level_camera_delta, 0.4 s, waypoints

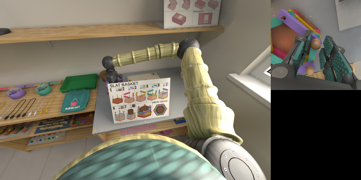R -176 546 540, 0 100 0, -43 0 -90, 28. Base. Head -20 47. Camera 657, 0 73 68, 100 0 0

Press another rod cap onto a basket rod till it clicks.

R537465526500500500503
